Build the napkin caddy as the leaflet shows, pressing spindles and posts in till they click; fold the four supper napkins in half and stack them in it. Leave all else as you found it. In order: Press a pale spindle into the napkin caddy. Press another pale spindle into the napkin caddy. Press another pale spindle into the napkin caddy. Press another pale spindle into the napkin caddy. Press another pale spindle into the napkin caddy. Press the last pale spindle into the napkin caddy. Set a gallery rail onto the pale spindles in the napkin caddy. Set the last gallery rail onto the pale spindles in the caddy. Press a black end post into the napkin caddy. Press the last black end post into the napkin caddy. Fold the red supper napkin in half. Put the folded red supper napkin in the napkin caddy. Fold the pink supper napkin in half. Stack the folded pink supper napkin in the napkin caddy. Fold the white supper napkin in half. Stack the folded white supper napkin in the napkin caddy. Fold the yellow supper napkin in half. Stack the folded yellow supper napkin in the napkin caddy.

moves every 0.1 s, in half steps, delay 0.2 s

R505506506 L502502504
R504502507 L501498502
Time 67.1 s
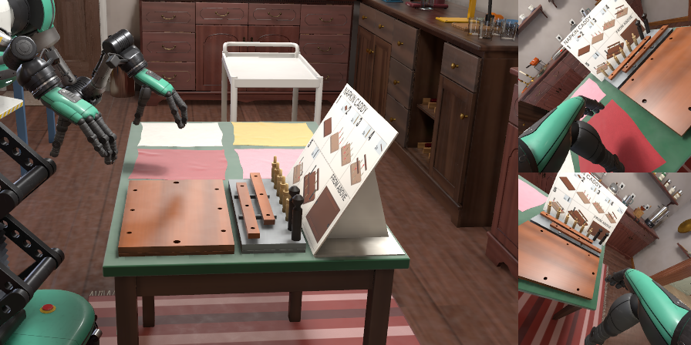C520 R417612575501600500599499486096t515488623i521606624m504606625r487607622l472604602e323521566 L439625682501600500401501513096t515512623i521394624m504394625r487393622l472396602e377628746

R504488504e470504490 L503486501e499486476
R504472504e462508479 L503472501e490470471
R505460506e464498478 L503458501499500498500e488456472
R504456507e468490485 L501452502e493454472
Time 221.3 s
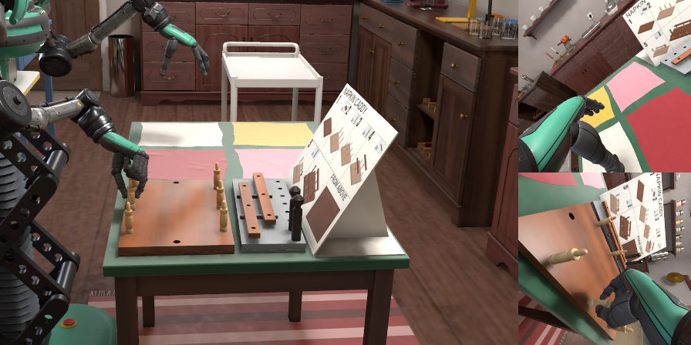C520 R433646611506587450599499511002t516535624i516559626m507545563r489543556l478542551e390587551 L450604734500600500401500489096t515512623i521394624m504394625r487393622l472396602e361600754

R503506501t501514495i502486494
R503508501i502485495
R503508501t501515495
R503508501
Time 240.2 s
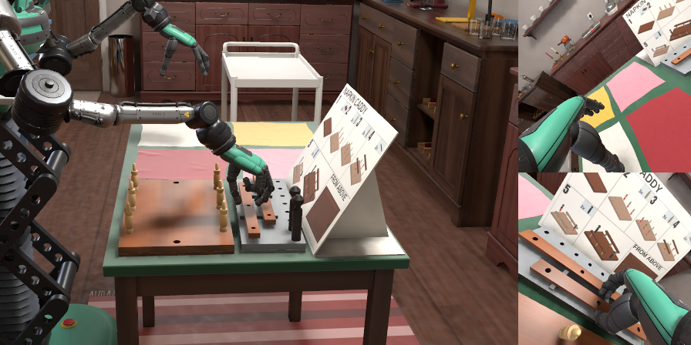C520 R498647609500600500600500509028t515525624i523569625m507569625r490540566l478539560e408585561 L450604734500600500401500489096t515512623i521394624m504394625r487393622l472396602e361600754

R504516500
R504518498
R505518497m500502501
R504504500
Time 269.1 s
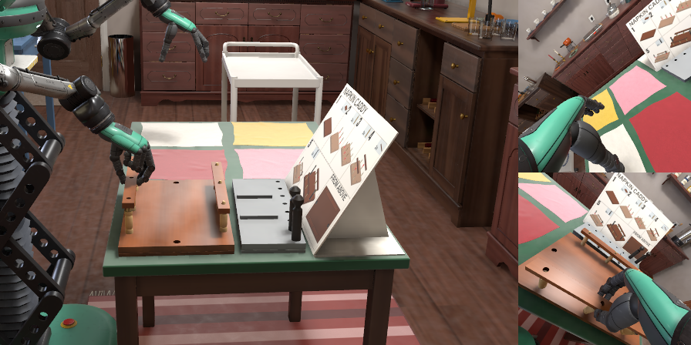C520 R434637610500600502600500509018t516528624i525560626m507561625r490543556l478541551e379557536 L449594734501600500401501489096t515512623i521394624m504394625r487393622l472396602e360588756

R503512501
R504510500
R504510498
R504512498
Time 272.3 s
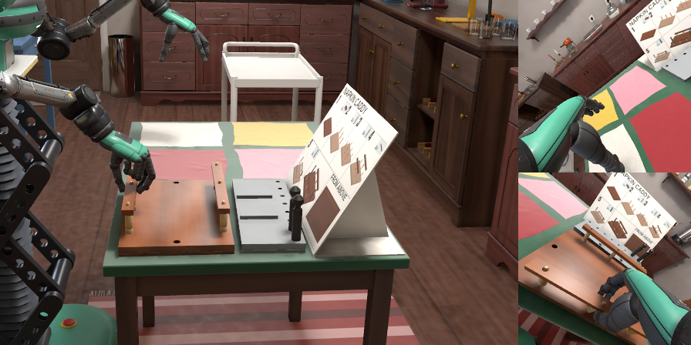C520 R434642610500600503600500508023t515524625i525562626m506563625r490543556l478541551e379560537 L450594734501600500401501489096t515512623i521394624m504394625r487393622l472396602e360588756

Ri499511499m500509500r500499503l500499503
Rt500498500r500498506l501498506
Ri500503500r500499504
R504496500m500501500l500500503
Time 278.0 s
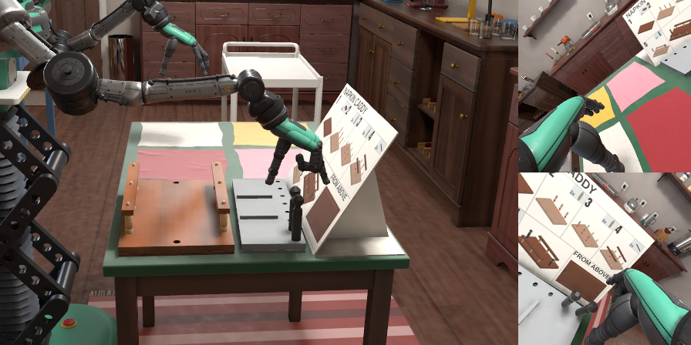C520 R523623578500600500599500511070t515487623i515602625m506544574r490541566l479539559e421578570 L450603734500600500401500489096t515512623i521394624m504394625r487393622l472396602e361597758

Rt500509502i500491501
Rt500514501i500490500
Rt500513500
Rt500510500i500498498
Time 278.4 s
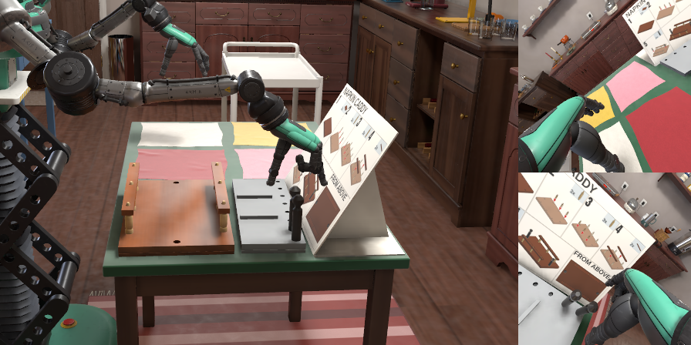C520 R524624578500600500599500511062t515492624i515595627m506544574r490541566l479539559e421578570 L450604734500600500401500489096t515512623i521394624m504394625r487393622l472396602e360597758

Rt500511500i500495499
Rt500513500i500489500
Rt500511500i500489500
Rt500504500
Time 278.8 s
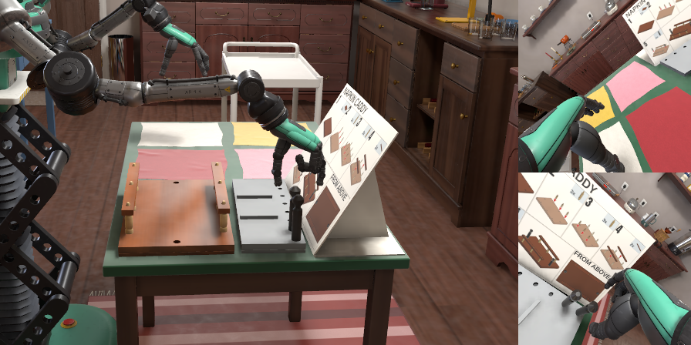C520 R523624578500600500599500511041t515509625i515586626m506544574r490541566l479539559e421578570 L450604734500600500401500489096t515512623i521394624m504394625r487393622l472396602e360597758

Rt500503500i500496500r500500499
Rt500499500i500497500r500499500
Rt500503500i500496500
Ri500496499
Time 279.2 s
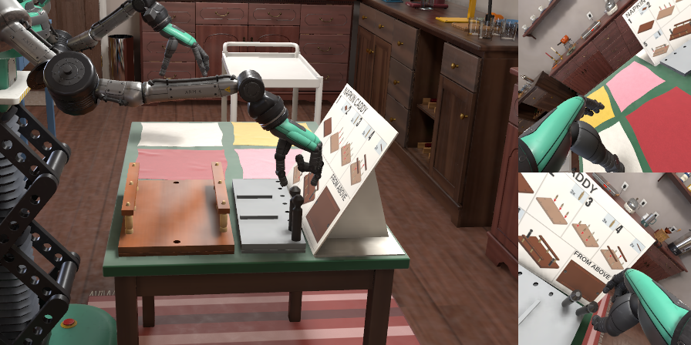C520 R523624578500600500599500511028t515517625i515577626m506544574r490540566l479539559e421578570 L450604734500600500401500489096t515512623i521394624m504394625r487393622l472396602e360597758

Rt500501500i500499500
Rt500501500i500498500r500501500
Rt500506499i500494499m500500499r500501499l500500499
Rt500501500i499500500m500500501r500501500l500499500
Ri500502500m500500501
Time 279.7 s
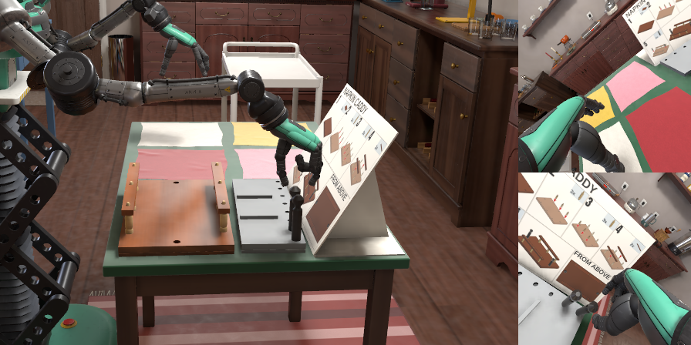C520 R523624578500600500599500511025t515519625i515574625m506544574r490540566l479539559e421578570 L450604734500600500401500489096t515512623i521394624m504394625r487393622l472396602e360597758

Rt500498500r500500501l500500501
Ri500501500
hold
hold
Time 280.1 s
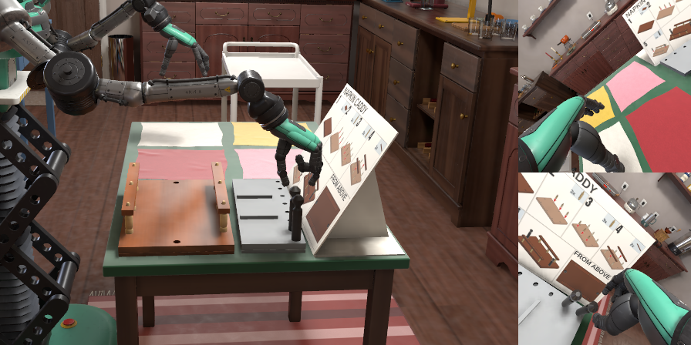C520 R523624578500600500599500511023t515520624i515574625m506544574r490540566l479539560e421578570 L450604734500600500401500489096t515512623i521394624m504394625r487393622l472396602e360597758

R510508497
R512512496
R512518496501500502500
R512522496
R512528496
R512534496
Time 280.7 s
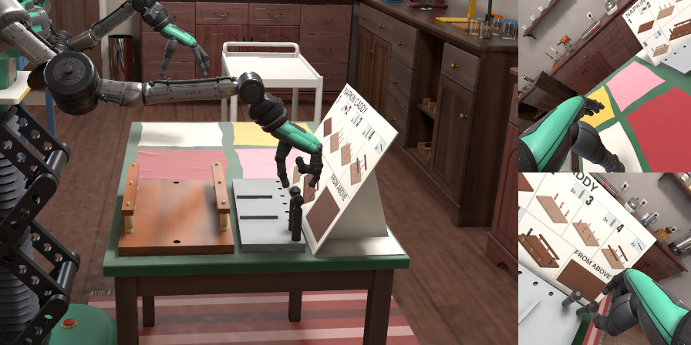C520 R524625578500600500599500511024t515520624i515574625m506544574r490540566l479539560e421578571 L450604734500600500401500489096t515512623i521394624m504394625r487393622l472396602e360597758

R511536495
R511536495
R513536495
R512536496
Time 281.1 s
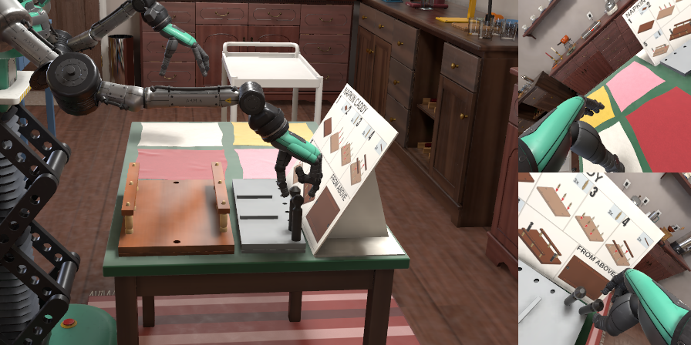C520 R524630578499600500599501511024t515520624i515574625m506544574r490540566l479539560e421579572 L450604734500600500401500489096t515512623i521394624m504394625r487393622l472396602e360597758

R513536495
R512534494
R513528495
R512522496
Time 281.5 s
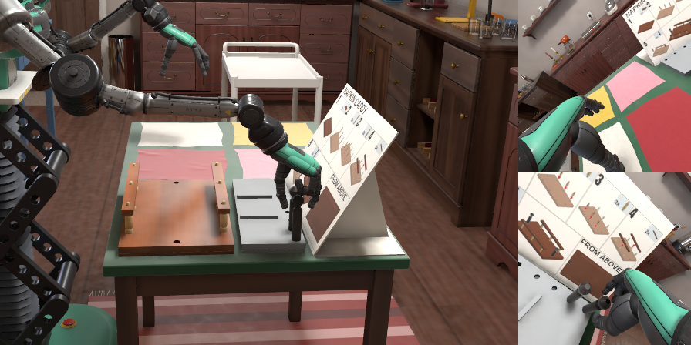C520 R524637578499600500599501511024t515520624i515574625m506544574r490540566l479539560e422579574 L450604734500600500401500489096t515512623i521394624m504394625r487393622l472396602e360597758

R513518495
hold
hold
hold
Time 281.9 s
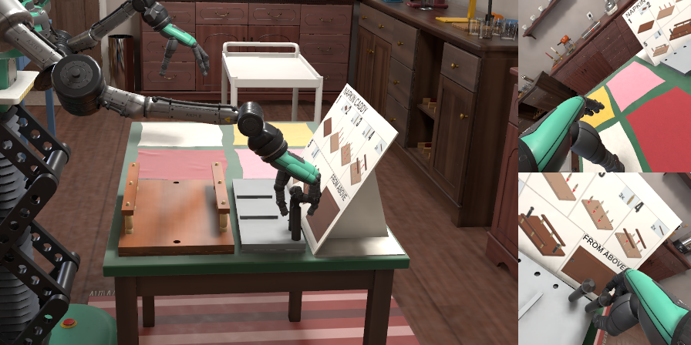C520 R524640578500600500599500511024t515520624i515574625m506544574r490540566l479539560e423580576 L450604734500600500401500489096t515512623i521394624m504394625r487393622l472396602e360597758

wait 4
R511508495
hold
hold
Rm499497499r500498499l501498499
Rm499499497r500500497l500500498
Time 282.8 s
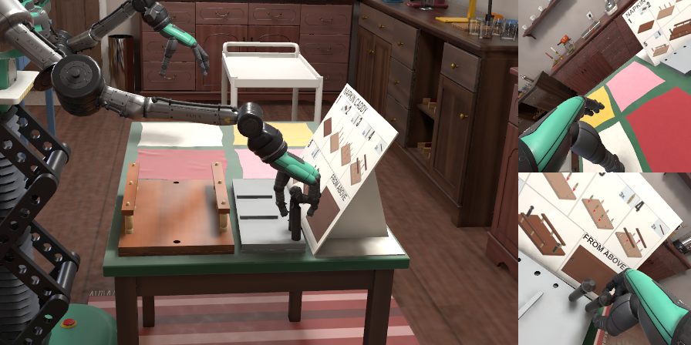C520 R523640578500600500599501511024t515520624i515574625m506544574r490541566l479539560e422580575 L450604734500600500401500489096t515512623i521394624m504394625r487393622l472396602e360597758

Rr500500497l500500497
Rm500500497r500500497
Rm500500497r500499498l500500498
Rm500500497r500499498l501499498
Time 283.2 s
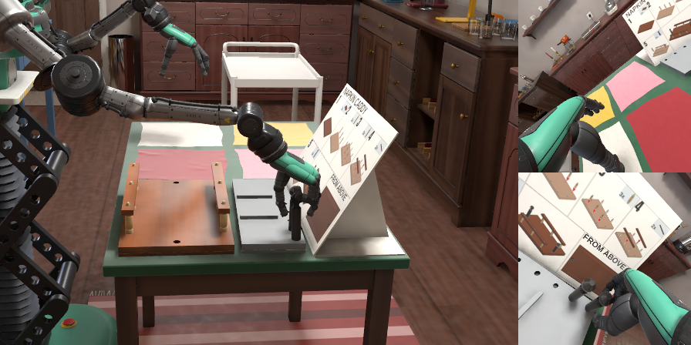C520 R523640578499600500599501511023t515520624i515574625m505542571r490540563l478539557e422580575 L450604734500600500401500489096t515512623i521394624m504394625r487393622l472396602e360597758

Rm500500497r500499498
Rm500499497r500499498l501499499
Rr500499498
Rm500499498r500499498
